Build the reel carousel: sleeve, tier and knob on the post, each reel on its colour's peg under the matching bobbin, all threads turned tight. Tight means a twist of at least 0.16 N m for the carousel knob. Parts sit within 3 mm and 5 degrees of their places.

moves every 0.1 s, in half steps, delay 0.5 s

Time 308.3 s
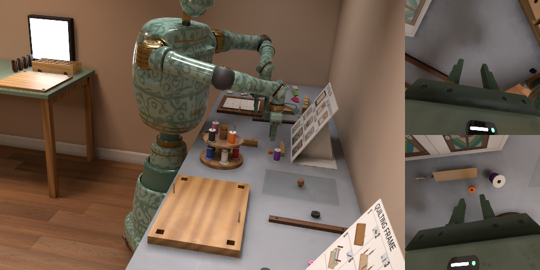C523 R592682678500600500494500400033e530609643 L589674741500600500406500465041e590603813

hold
hold
L498498499
hold
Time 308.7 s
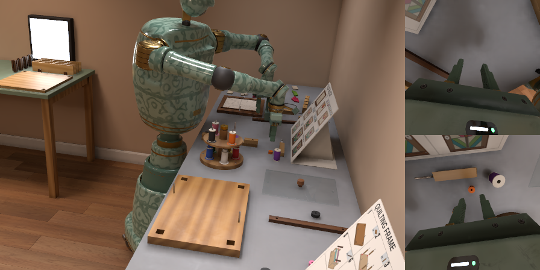C523 R592682677500600500494500400033e530609643 L590675743500600500407500464041e589603814

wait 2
R502522501
R503548502
R502560501
R500560500
R499548502
R500532500
R500516500
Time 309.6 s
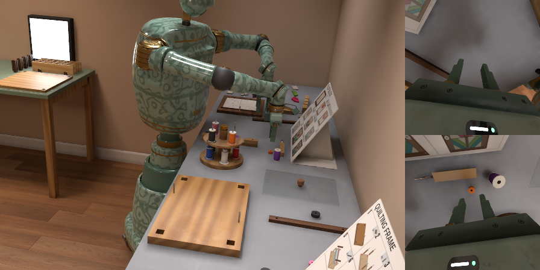C523 R592686678500600500494500400033e530613646 L590675743500600500407500464041e589603814

hold
hold
R498498499498500499481
hold
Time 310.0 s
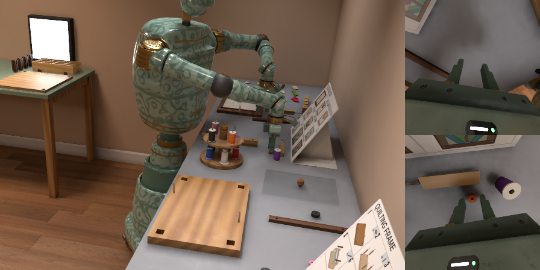C523 R593698678500600500494500400033e530619650 L590675743500600500407500464041e589603814

R500500500500500500500
hold
hold
hold
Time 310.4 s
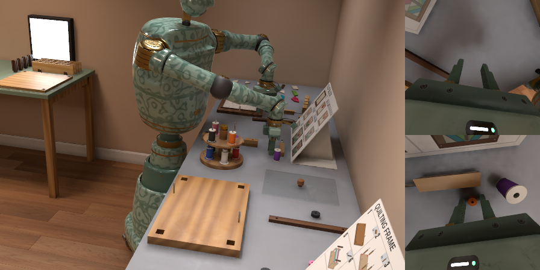C523 R593699678500600500494500400033e530620650 L590675743500600500407500464041e589603814

hold
hold
R500494500
R500474500
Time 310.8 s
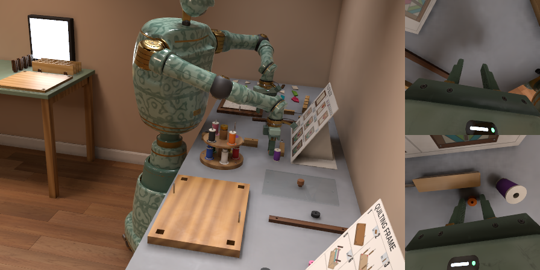C523 R593699678500600500494500400020e530620650 L590675743500600500407500464041e589603814

R500450500e505464479
R496426499e504448469
R490412493e500442461
R477410484502502501500e490438447
R461416473
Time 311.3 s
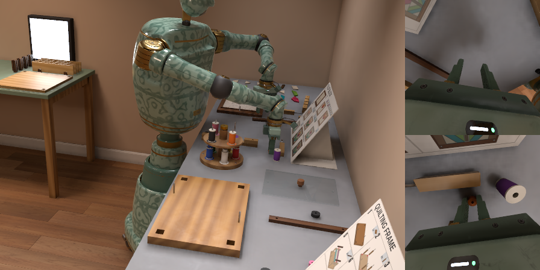C523 R593697678500600500494500400020e530619649 L590675743500600500407500464041e589603814

R444428461501502503500
R435440453501502503500
R429450448501502503500
R426458446501502503500
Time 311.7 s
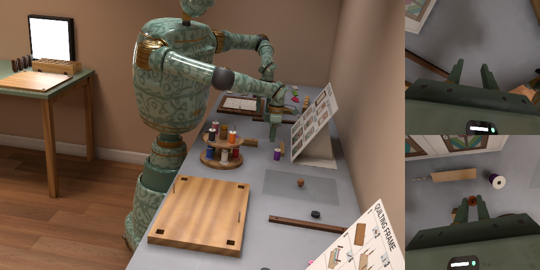C523 R591679676501600500493500400020e530606640 L590675743500600500407500464041e589603814

R424462445501502503500
R424464445
R422464444499502502500
R424464445499504502500
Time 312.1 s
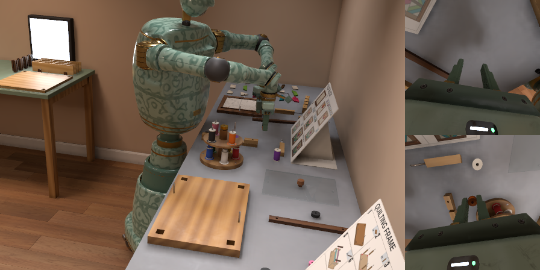C523 R577665666501600500492500400020e520595623 L590675743500600500407500464041e589603814

R427468447
R433470453
R447476464
R462484474
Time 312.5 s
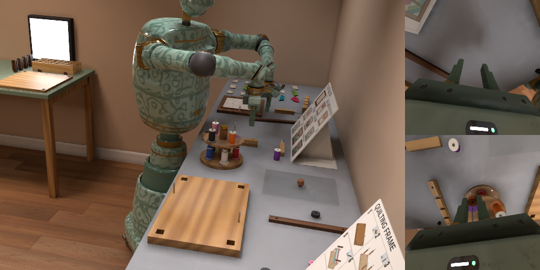C523 R561657654501600500491500400020e506587608 L590675743500600500407500464041e589603814

R480496486 L500500500
R495504494500502500500
hold
R500502500
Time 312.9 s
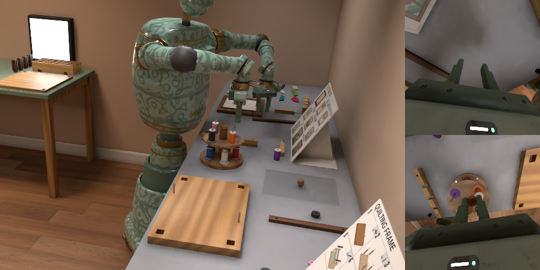C523 R547651644501600500489500401020e490583600 L590675743500600500407500464041e589603814

hold
hold
hold
hold
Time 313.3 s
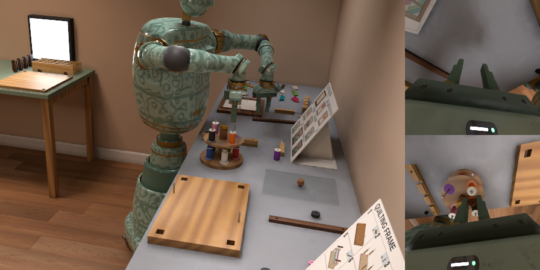C523 R545651642500600500489500401020e487583598 L590675743500600500407500464041e589603814

hold
R499514502
R502526501
R502528501
R502524501
R499520502
R498514499
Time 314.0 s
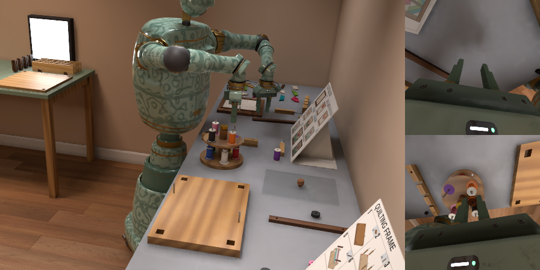C523 R545652642500600500489500401020e488584598 L590675743500600500407500464041e589603814

R498512499
R500514500
R499516502
R499516502
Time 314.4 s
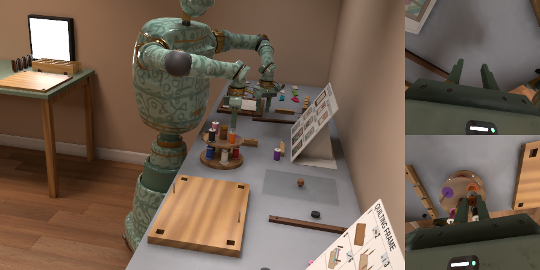C523 R545658642500600500489500401020e489587598 L590675743500600500407500464041e589603814

hold
R498502499
hold
hold
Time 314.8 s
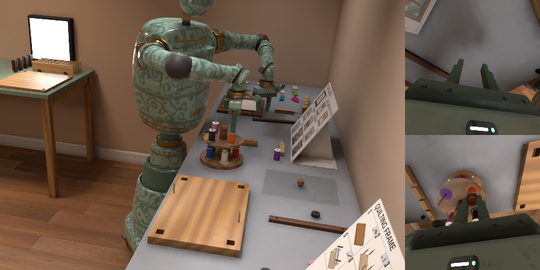C523 R545661642500600500489500401020e489589598 L590675743500600500407500464041e589603814

R500500500500500500514
hold
hold
hold
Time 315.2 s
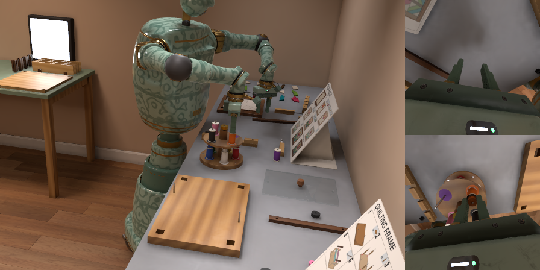C523 R545662642500600500489500401020e489590598 L590675743500600500407500464041e589603814

R497496501 L501498496
R495478497 L503498475
R494460488500498500500 L503498451
R485458473500488500500 L505498426
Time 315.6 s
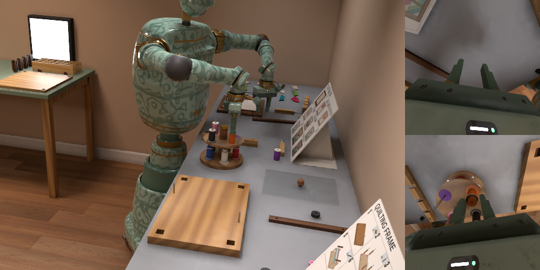C523 R545663642500600500489500401034e489590598 L590675743500600500407500464041e589603814

R477468460500480500500 L507496410
R477480462502482501500 L507496402
R483490471501486503500 L508496401499498497500
R491496484499492502500 L508498401
L509498399
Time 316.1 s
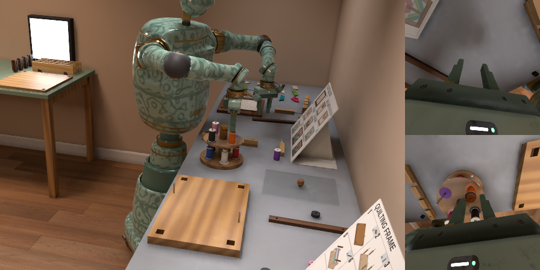C523 R544657640500600500491500400034e485587597 L591675735500600500407500464041e595604804

L509496399
L509496399
L508496401
L508496401498498499500
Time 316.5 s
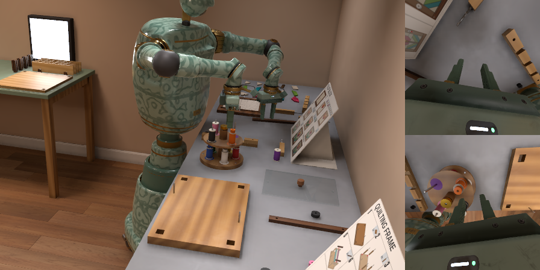C523 R540653633500600500503500400034e478586595 L593674714500600500407500463041e602605781

L509500399
L508504401
L508512408
L507520420
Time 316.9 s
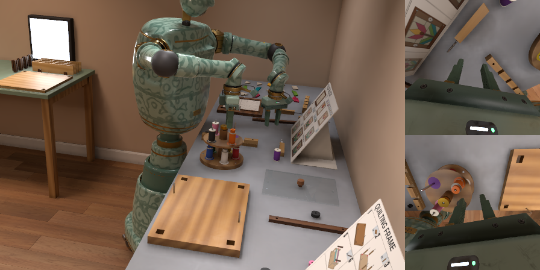C523 R540653632500600500504500400034e479586595 L594673691500600500407500463041e602606759

L506528446
L505530472
L502520490
L501510498
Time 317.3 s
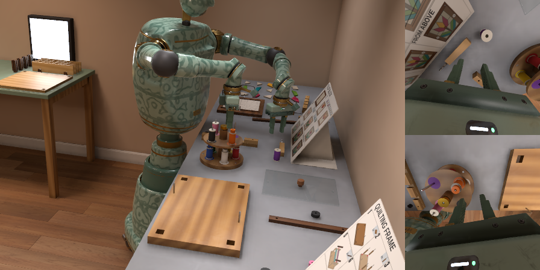C523 R540653632500600500503500400034e479586595 L596674669500600501407500462041e596608738

hold
hold
hold
hold
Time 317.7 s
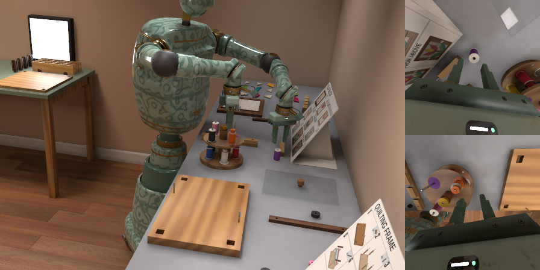C523 R540653632500600500503500400034e479586595 L597680659500600500407500462041e590612729

hold
L501498503
hold
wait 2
L497516501
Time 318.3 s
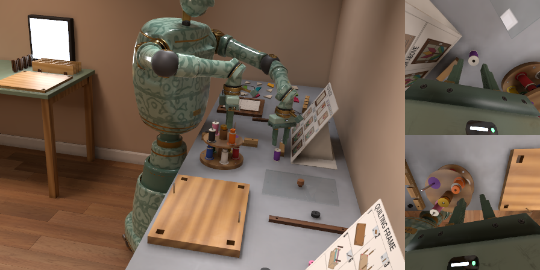C523 R540653632500600500503500400034e478586595 L597680658500600500407500462041e590612730

L494532501
L496538499
L497536501
L499528502
L501518503
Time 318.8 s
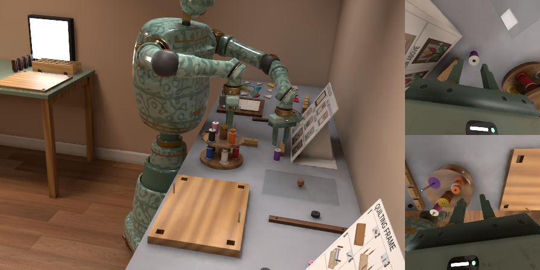C523 R540653632500600500503500400034e478586595 L597681659500600500407500462041e590613730

L500508500
hold
hold
L499500502500500500481
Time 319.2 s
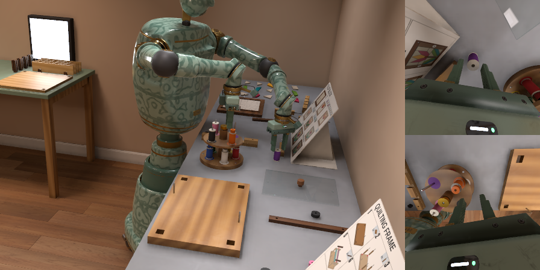C523 R540653632500600500503500400034e479586595 L596689659500600500407500462041e588617729

hold
hold
L500498500
hold
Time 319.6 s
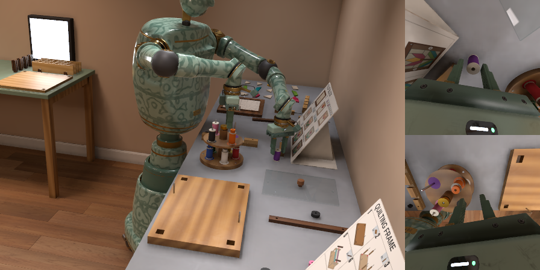C523 R540653632500600500503500400034e479586595 L596691659500600500407500462041e588618729

hold
L500478500
L500456500
L499436502500502500500
L497424505500506500500
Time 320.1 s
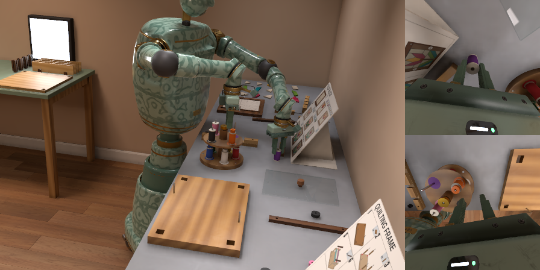C523 R540653632500600500503500400034e479586595 L596691659500600500407500462027e588618729

L491418516500508500500
L485424529502508501500
L479448541502508501500e524460539
L476472549502508501500
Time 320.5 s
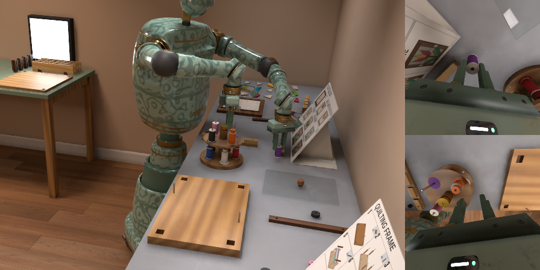C523 R540653632500600500503500400034e478586595 L596682659500600500407500463026e590614730

L478488543501506503500
L484496530
L493500514
L497500505
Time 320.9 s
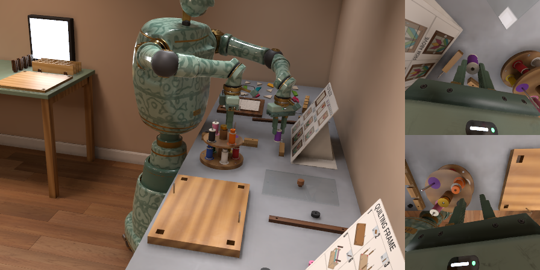C523 R540653632500600500503500400034e478586595 L593667664501600499405501469026e596604737

hold
hold
hold
B500498503
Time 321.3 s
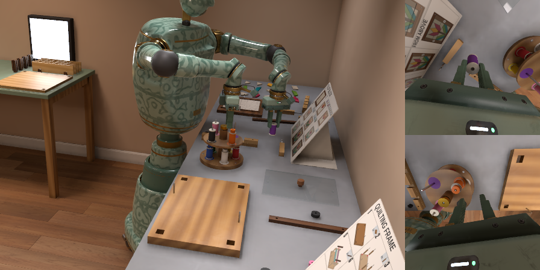C523 R540653632500600500503500400034e478586595 L590666671500600499404500471026e598603743

B499493508
B498487515
B497482521
B497477527
B496472533
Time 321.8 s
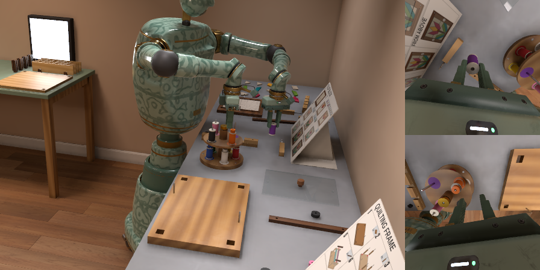C523 R540653632500600500504500400034e479586594 L590666671500600499404500471026e598603743

B495467538
B495462543
B495458548
B495455552
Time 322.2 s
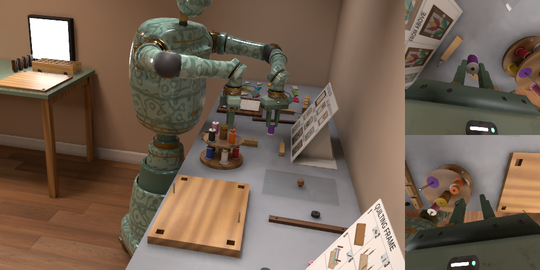C523 R540653631500600500510500401034e482586589 L588666673500600499406500465026e592603745

B495453555
B495450558
B494447561
B494446563
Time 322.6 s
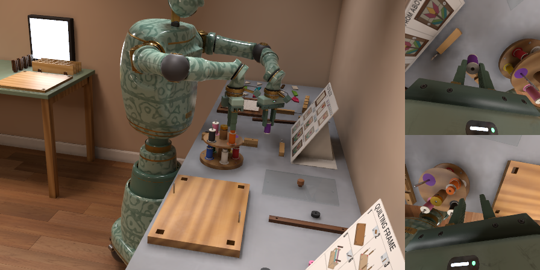C523 R542653627500600500523500403034e490586578 L584666675500600499412500453026e578603747

B494445564
B494444564
B494445564
B494445564
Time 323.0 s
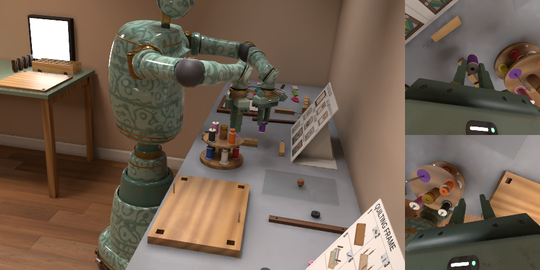C523 R546653623500600500540500408034e503586565 L578666677500600499421500438026e560603747

B495446562
B495448560
B494450558
B494452555
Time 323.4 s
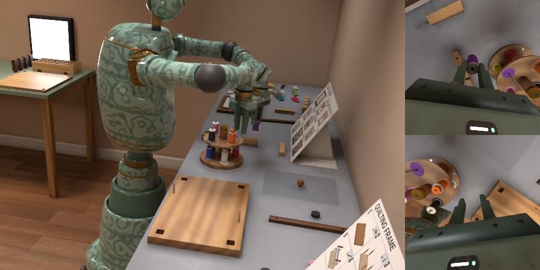C523 R550653618500600500557500418034e519586554 L571666678500600499435500424026e539603743

B495456551
B495459547
B496463543
B496468538
